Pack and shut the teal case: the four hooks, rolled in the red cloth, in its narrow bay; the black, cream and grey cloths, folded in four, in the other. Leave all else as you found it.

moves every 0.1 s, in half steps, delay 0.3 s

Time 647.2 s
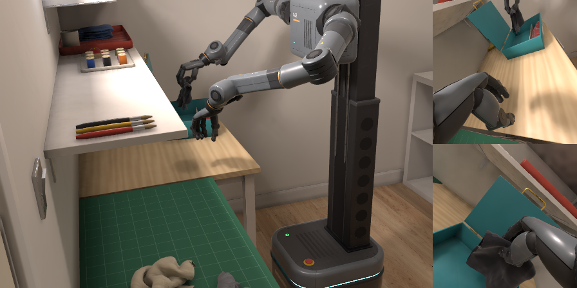C522 R454653805465593490411463475000t518543621i525559625m506559625r487553621e558575859 L482670676500600500571500429035t517479624i526428625m506428625r485427621e575596620

R482514541
R485512533501502498500
R491508521
hold
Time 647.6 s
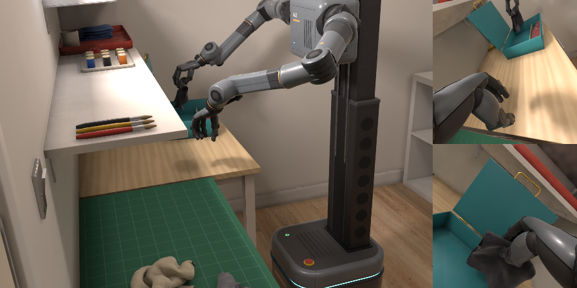C522 R448657817466594492409465477000t518543621i525559625m506559625r487553621e559581859 L482670676500600500571500429035t517479624i526428625m506428625r485427621e575596620

hold
hold
hold
hold
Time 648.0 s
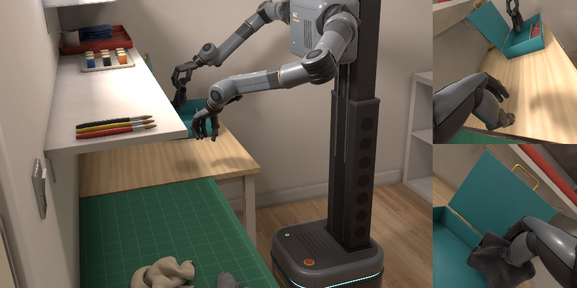C522 R447659820467594492409466477000t518543621i525559625m506559625r487553621e559583859 L482670676500600500571500429035t517479624i526428625m506428625r485427621e575596620

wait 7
R500500500
R497506501499500502500
R496512499497502505500
R492518497497502508500
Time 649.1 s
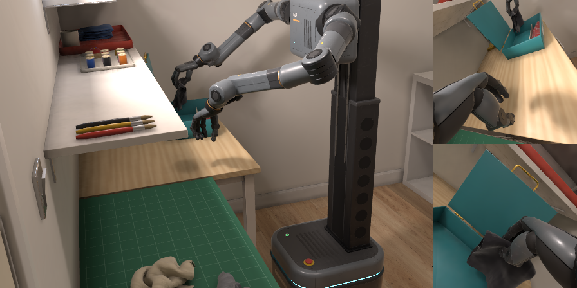C522 R447659820467594492409466477000t518543621i525559625m506559625r487553621e559583859 L482670676500600500571500429035t517479624i526428625m506428625r485427621e575596620

R488520497499502509500
R486524496498502511500
R486524496498504511500
R488524497498504511500m500491496
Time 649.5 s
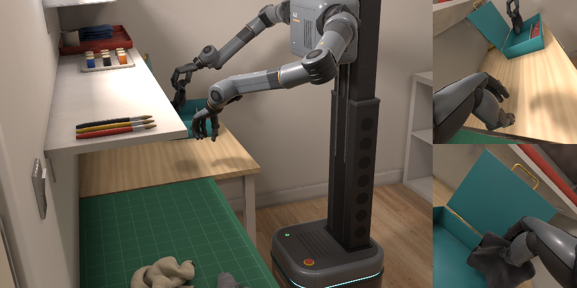C522 R445661820463593491410462478000t518543621i525559625m506559625r487553621e560590859 L482670676500600500571500429035t517479624i526428625m506428625r485427621e575596620

R486520496498502511500
R485520497500502507500
R482518498499502504500
R481518497499502504500
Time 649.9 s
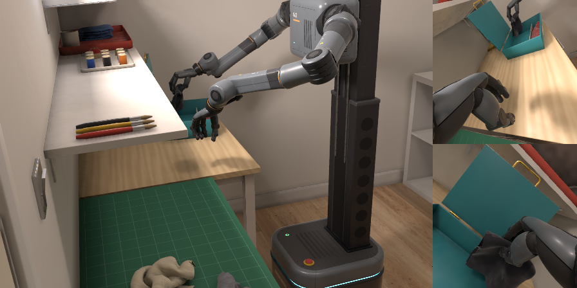C522 R442666819456589491413455481000t518543621i525559625m506559625r487553621e563605854 L482670676500600500571500429035t517479624i526428625m506428625r485427621e575596620

R481518497499502504500
R481516497499502504500
R482514498499502504500
R488514497499502504500
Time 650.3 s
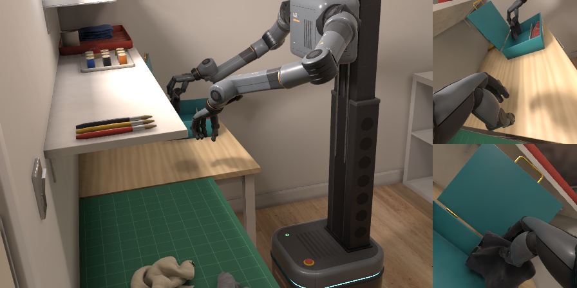C522 R438670819452587491414451483000t518543621i525559625m506559625r487553621e564616848 L482670676500600500571500429035t517479624i526428625m506428625r485427621e575596620

R494512498499502504500
R503512499500502500500
R509510501499504497500
R517508504
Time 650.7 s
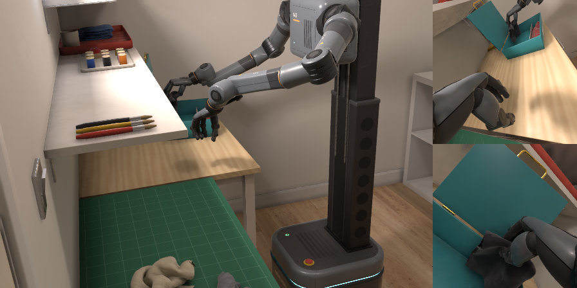C522 R434673818449585491416448485000t518543621i525559625m506559625r487553621e563624841 L482670676500600500571500429035t517479624i526428625m506428625r485427621e575596620

R525508502501502496500
R529506503
R531506504501502496500
R531508504501502496500
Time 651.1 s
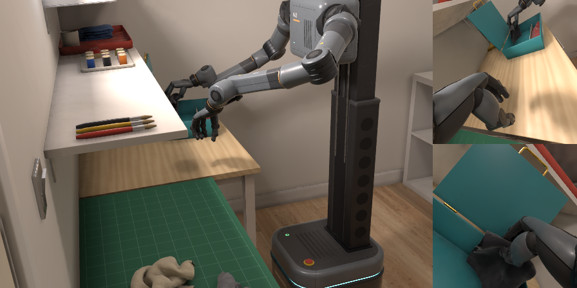C522 R435676818449586492415449486000t518543621i525559625m506559625r487553621e564626840 L482670676500600500571500429035t517479624i526428625m506428625r485427621e575596620

R527510503502502494500e508474524
R522512503503502492500e499468526
R521512502501500491500e496468524
R521514502501500491500e493466522
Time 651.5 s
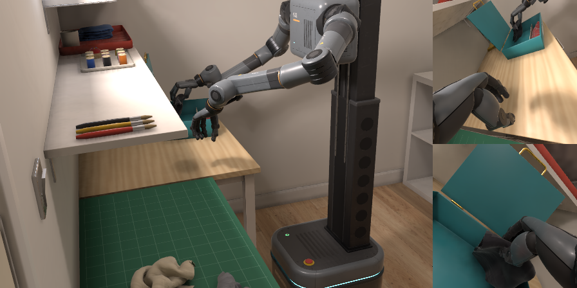C522 R442678819452588493413452487000t518543621i525559625m506559625r487553621e568622845 L482670676500600500571500429035t517479624i526428625m506428625r485427621e575596620

R519514503501500488500e487462523
R519516503501500488500e482462519
R518518502502500487500e479462517
R515518503502500487500e477464513
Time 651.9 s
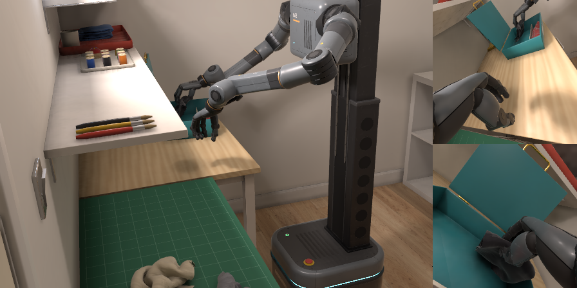C522 R447681820458590495410457487000t518543621i525559625m506559625r487553621e568615850 L482670676500600500571500429035t517479624i526428625m506428625r485427621e575596620

R513518502502500487500
R511518502503500488500
R509520501502500489500
R509522501502500487500
